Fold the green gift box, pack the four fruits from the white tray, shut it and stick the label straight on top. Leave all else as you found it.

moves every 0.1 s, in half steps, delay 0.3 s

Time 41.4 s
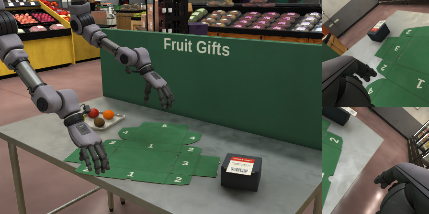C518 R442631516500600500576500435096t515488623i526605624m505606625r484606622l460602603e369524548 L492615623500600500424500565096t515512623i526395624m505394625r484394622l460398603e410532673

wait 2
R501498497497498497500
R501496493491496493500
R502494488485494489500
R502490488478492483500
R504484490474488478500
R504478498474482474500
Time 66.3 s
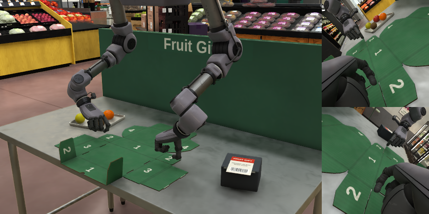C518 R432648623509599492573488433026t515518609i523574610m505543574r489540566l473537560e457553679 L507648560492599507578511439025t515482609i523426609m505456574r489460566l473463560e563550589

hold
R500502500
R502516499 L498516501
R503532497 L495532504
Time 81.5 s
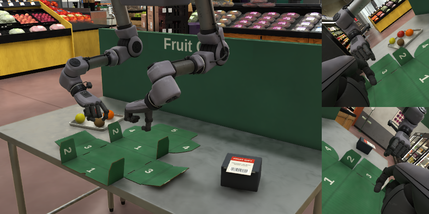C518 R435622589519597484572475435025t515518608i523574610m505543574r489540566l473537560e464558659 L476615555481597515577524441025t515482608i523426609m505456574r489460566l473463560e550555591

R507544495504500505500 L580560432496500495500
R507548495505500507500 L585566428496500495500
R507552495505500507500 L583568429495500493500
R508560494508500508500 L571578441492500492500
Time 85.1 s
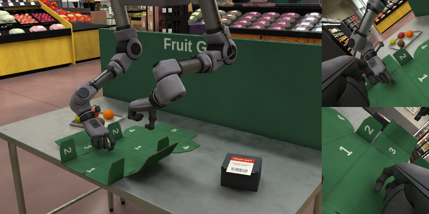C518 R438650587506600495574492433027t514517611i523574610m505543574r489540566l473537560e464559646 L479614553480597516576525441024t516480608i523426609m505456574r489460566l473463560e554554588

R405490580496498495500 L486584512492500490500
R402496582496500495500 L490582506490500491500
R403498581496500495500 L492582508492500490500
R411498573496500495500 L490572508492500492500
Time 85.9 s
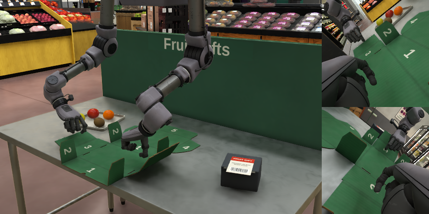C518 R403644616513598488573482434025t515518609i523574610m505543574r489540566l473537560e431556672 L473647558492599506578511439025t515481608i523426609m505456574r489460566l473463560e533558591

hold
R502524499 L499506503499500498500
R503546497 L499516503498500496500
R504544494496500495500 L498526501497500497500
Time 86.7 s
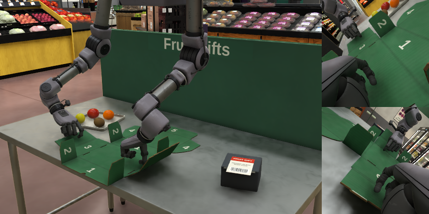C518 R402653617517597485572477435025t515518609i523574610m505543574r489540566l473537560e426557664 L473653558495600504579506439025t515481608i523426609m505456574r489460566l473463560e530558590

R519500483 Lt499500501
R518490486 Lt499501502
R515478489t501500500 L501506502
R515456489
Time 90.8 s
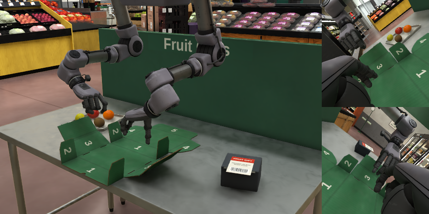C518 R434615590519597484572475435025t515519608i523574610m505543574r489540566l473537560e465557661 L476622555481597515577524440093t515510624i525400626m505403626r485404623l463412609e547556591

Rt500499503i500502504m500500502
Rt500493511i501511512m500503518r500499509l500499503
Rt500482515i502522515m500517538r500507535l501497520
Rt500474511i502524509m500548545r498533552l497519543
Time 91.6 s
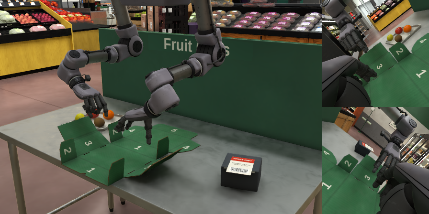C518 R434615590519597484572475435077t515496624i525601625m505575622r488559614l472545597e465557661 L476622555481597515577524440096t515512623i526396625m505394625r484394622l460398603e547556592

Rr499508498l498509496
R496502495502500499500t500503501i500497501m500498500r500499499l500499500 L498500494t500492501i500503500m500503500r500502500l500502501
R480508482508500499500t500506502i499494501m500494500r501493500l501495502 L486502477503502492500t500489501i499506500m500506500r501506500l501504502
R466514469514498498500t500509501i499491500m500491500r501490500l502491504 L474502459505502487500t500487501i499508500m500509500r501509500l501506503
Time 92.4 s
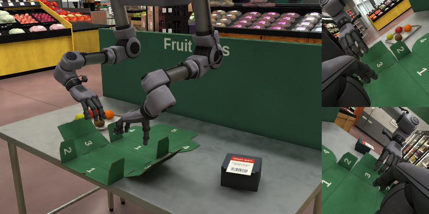C518 R429617586520598491572479434086t515496625i525595627m505598625r485595622l463590609e458560652 L472623549488598517578520440081t515500624i525405626m505402625r485402622l461403606e539559584

R460516460518498497500t500502500i500497500r500497500 L469504452507502484500r500503500l501504501
R458514461516498498500t500505500m500498500 L472504453505502485500m500502500
R459514463516498498500t499500500i500499500 L470504454505502485500
R459516463516498498500t500504500i500498500m500499500 L472504453507502484500
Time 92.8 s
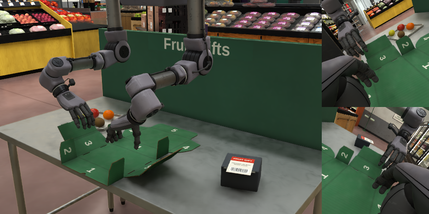C518 R421620578523597503573485433071t515504624i525591625m505589625r485589622l463588609e447560638 L466624540500597523579514440068t515495624i524411625m505411625r485410622l463411609e528561572

R461514462516498498500t500499500i500499500m500501500 L472502453507502484500
R467512468514498498500m500500499 L476502458505502485500
R482506483m500500499 L486500477
Rm500499500
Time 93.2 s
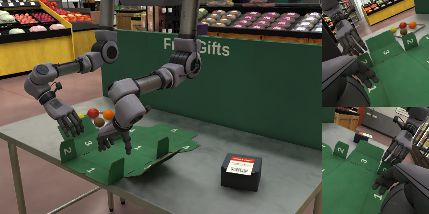C518 R412624570525595516574492433066t515507625i524588626m505588625r486588622l463588609e435557624 L461625530512596527579508439067t515494624i524412625m505412625r485411622l464416610e516559559

R503502503500500500500m500500501
hold
hold
hold
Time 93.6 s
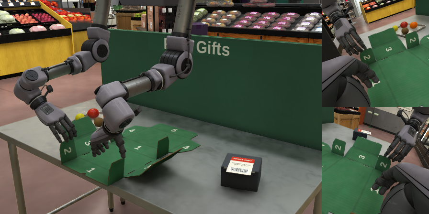C518 R408625567526594521574494433067t515506625i524588626m505588625r486588622l463588609e432556621 L459625526517594529579505439067t515494624i524412625m505412625r485411622l464416610e512558556

R501506502m500499500r500499500l500499500 L501508502t500498500i500501500m500501500
R503512503t500503500i500497500m500496500r500496500l501496500 L502514504t500496500i500505500m500504500r500504500l500500499
R503514503t500504500i500496500m500495500r500495500l501496500 L502514506t500495500m500505500l500501499
R503516503i500496500m500495500r500495500l501496500 L502514506t500494500m500501500r501506500l500502499
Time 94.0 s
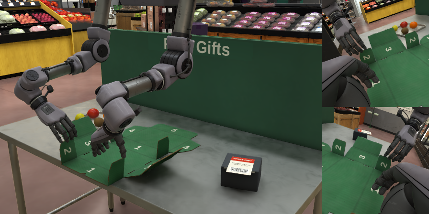C518 R408625567526594521574494433067t515506625i524588626m505588626r486588622l463588609e432556621 L458625525516595528579505439067t515494624i524412625m505412625r485411622l464416610e512558556

R503514503t500504500i500496500m500496500r500496500l501497500 L503514503t501483499i499508500m500504500r500505500l500501498
R503514503t500504500i500496500m500495500r500495500l501496500 L503514503t500498500i500503500m500503500r500502500l499496498
R505514502t500504500i500495500m500496500r500496500l501496500 L504516505t500499500i500504500m500505500r500503500l500498499
R505514502t500504500i500495500m500495500r500495500l501496500 L502516506t499502501i500503500m500505500r500505500l501503500
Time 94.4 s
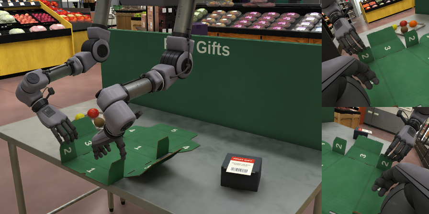C518 R409628568526594521574494433059t515509625i524584626m505583626r486583622l464583610e432556621 L459628527516595528579505439056t515488624i524417625m505415625r486417622l465419611e512558556

R503514503t500504500i500495500m500496500l501496500 L502514504t500498500i500504500m500505500
R504516505t500504500i500495500m500496500r500496500l501496500 L502514504t500496500i500505500m500505500r500505500l501505500
R504514505t500504500i500495500m500496500r500496500l501496500 L502514504t500496500i500504500m500505500r500505500l501504500
R504514505t500505500i500495500m500496500r500495500l501496500 L502514504t500494500m500501500r501506500l501506500
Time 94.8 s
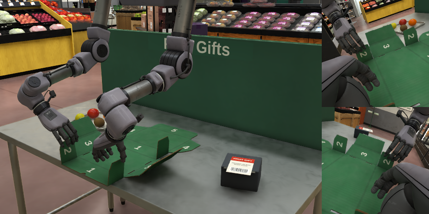C518 R410631568526594521574494433048t515514625i523578626m505577626r487577622l466578609e431555620 L460632528516594528579505439046t515483624i523423625m505422625r486422622l465420609e512558556

R503516503t500505500i500496500m500496500r500496500l501497500 L502514504t500501500m500501500r500501500l500501500
R503514501t500505500 L504514505t500499500i500503500m500504500r500502500l500502500
R503508501t500504499i500497499m500498499 Lt500495500m500502500r500502500l501503500
Rt500510498i500494499m500497499 Lt501481496i499509498m500504499
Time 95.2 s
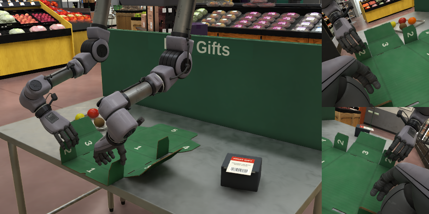C518 R411635569526594521574494433037t515519625i523572626m505572626r487572622l467572609e431555620 L460635528516595528579505439036t515478624i523427625m505426625r487428622l466426609e511558556

Rt500501500i500501500m500501500 Lt500499500i500501500m500501500l500501500
Ri500501501m500499501r500498500l500499500 Lt500497499i500503500m500503500r500503500l501503500
Rt500500501i500498501m500496501r500495500l501495500 Lt501490497i499507499m500505499r501506500l501506500
Rt500504500i500495500m500495500 Lt502475491i499514496m500508498l501506500
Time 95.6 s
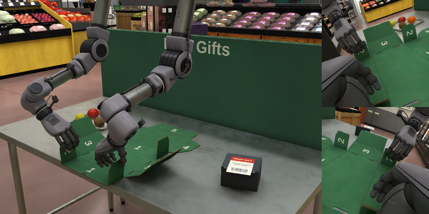C518 R411636570526594521574494433025t515527624i522567625m505569625r487570622l467571610e431555620 L460636529516595528579505439021t516468623i522433624m505430625r487430622l467429609e511558556

Rt500505500i499493500m500494500r500495500l501495500 Lt499505502i500499501m500501501r500502500l500501500
Rt500505500i499494500m500494500r500495500l501495500 Lt499510504i500497502m500502501r500503500l500502500
Rt500504500i499494500m500494500r500495500l501495500 Lt499515504i501494502m500503501r501506500l501505500
Rt500504500i499493500m500494500r500495500l501494500 Lt500506501m500505500
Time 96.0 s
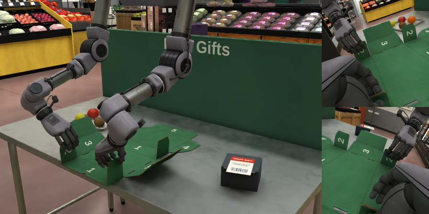C518 R411636570526594521574494433022t515528624i522565626m505565626r488566622l468567610e431555620 L460636529516595528579505439002t516456619i522441623m505436624r488435622l468434610e511558556

Rt500504500i499493500m500494500r500495500l501494500 Lm500505500r501506500l501506500
Rt500505500i499493500m500494500r500495500l501494500 Li500499500m500505500r501506500l501506500
Rt500505500m500494499r500495500l501494500 Lm500505500r501506500l501506500
Rt500505500i500497499r500495500l501495500 Lm500505500r500505499l501506500
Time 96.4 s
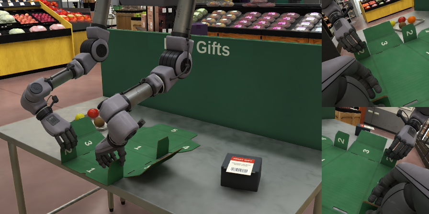C518 R411636570526594521574494433009t515533624i521557626m505557626r488560622l469560610e431555620 L460636529516595528579505439019t515471624i522435625m505439625r488441622l469439610e511558556

Rt500501500i500496499m500499500r500495500l501496500 Lm500505500
Rt501513495i499491497m500497498r501493500l501495500 Lm500505500r500502500
Rt503525488i499485493m500493496 Lt501488498i500506499m500502499r500497500l499498500
Rt504534483i498481491m500491495r500494497l500496499 Lt500498500i500501500m500501500r500501500l500501500
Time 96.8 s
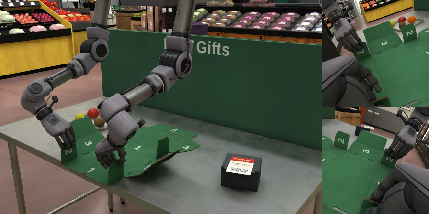C518 R411636569526594521574494433001t515536625i521552626m505552626r489553622l471553610e431555620 L460636529516595528579505439017t515472624i522434625m505445625r489448622l470446610e511558556

Rr501493497l500495498 Lt500497500i500503500m500501500r500501500
Rl500496498 Lt500498501i500503500
Rr500494497l500496499
Rm500493497l500497499 Lt500501500i500504500
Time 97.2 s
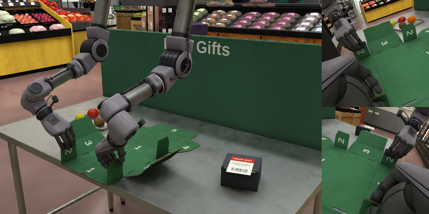C518 R411636570526594521574494433000t515538624i521549625m505550625r489550622l471551610e431555620 L460636529516595528579505439009t515467623i522437625m505448625r489448622l471447610e511558556

Rl500497499 Li500503500
Li500504500
Li500504500
Rt505532484l499497499 Li500504500
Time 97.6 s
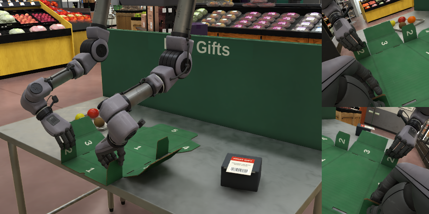C518 R411636570526594521575494434000t515538624i521549625m505550625r489550622l471551610e431555620 L460636529516595528579505439006t515467624i521441625m505449625r489449622l471448610e511558556

Rl499497499 Li500504500
Rl499497499 Lt500497500
Rl499497499 Lt501484495i500506497m500504498r500502499
Rl499497499 Lt503472489i499512494m500508496r500504498l500501500
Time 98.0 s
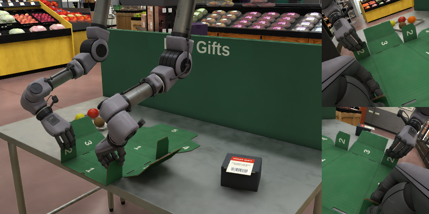C518 R411636570526594521574494434000t515538624i521550625m505550625r489550622l471551610e431555620 L460636529516595528579505439005t515468624i521446625m505449625r489449622l471448610e511558556

Rl499497499 Lt504469486i499513493m500510495r500505498l501504499
Rl499497499
Rl499497499 Li499512494m500511494
Rl498497499 Lr500506497l500504499
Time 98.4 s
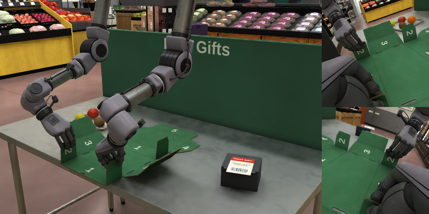C518 R411636570526594521574494434000t515538624i521550625m505550625r489550622l471551610e431555620 L460636529516595528579505439000t515463623i521451623m505450625r489449622l471448610e511558556

Rl498497499 Ll500504499
Rt506532484l498498499 Ll500504499
Ri499483492m500494497l498498499 L500502500
R501502502493502505500l498498499 L500502500495498504500
R504504505487502512500l498499500 L502502504487498510500
R510502513480502519500r501493497l498499500 L509502511479498517500
R517502519473502524500l498498499 L517502519472496522500
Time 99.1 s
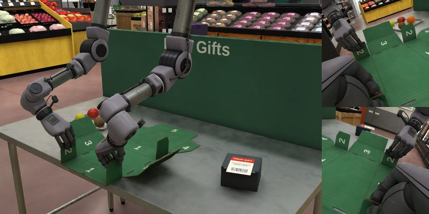C518 R411636569526594520574494433000t515538624i521550625m505550625r489550622l471551609e432556621 L460636529516595528578505438000t515463623i521451623m505450625r489449621l471449610e512558557

R521504524469504526500m500493496r501492496l498497499 L521504524467496524500l500505498
R522508528468504528500l498498499 L522506528466496527500
R524510531467504531500l498499500 L523508529466496527500
R528514532467504531500l498499500 L526512532466496527500
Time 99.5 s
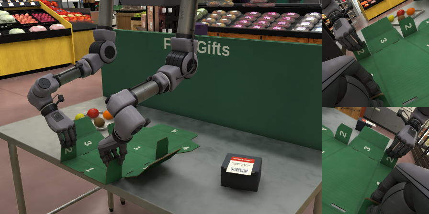C518 R413636571512599504575494434000t516538624i521550625m505551625r489551623l471552609e444559633 L462636530503599512578505438000t515463623i521451623m505450625r489449622l471448610e522560570

R530518535468502528500l498498500 L528514536466496527500t505471486i499510495l500505499
R529522540471502525500t504531484i498481491m500492495r501493497 L531518539469496526500l500504499
R530528542478504520500 L533524538475496519500l500505498
R531534539485504515500 L533530538482496514500l500505498
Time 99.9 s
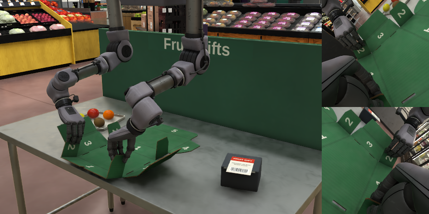C518 R417636575490598480575494434000t515538624i521550625m505551625r489551623l471553609e460559648 L465636535483598487578505438000t514463623i521451623m505450625r489449622l471448610e535559586

R530542535490502508500 L532538536490498508500r500505498l500504499
R526548532 L528544532t507470486i499510496m500510495r500503499l499503499
R519546525 L521542524i499509496l499503499
R514544518t504525490i499486494m500494498r500496498 L518538517t505477491i499507497m500507497l499503499
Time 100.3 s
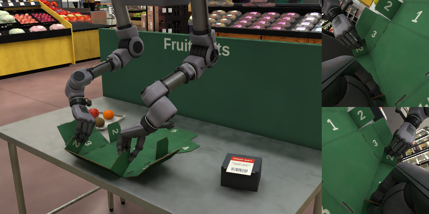C518 R422639582476591465575494434000t514538624i521549625m505550624r489550622l471552609e468557658 L470640541470590469578504438000t514464623i521452623m505451624r489450621l471449609e543555595

R507532512t502509497i500495498m500498499r500498499l500499500 L513526510t502492498i500502499m500502499r500501500l500501500
R502520506t501500500i500500499m500500501r500501500l500501500 L509514505t500499500i500500499m500501500l500500501
R501510502t501500500i500501500m500501500 L505506502t500499500i500499500m500499500r500499500
R501504502 L503500501i500500499m500501500r500501500l500501500
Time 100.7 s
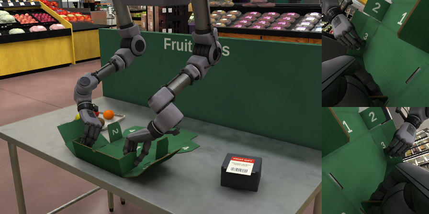C518 R426646586475590464575494434000t513537624i521549625m505550623r489551622l471552609e467557660 L474647545470590468578504438000t513464624i521452623m505451624r489450621l471449609e544555595

R501500502t501501499l500501500 Lt501498499i500499500m500500499r500500499l500500499
R500498500t501499499i500502500m500502500r500502500l500502500 L500496500t501499498i500498500m500498499r500499500l500498500
R496488495t501495499i501506500m500507500r500505500l499505500 L496486495t501502499i501494501m500494500r500495500l499495500
R490476487500500500500t502498500i500505500m500505501r499506499l499505500 L491474489t502500499i500496501m500494501r499494500l499496499
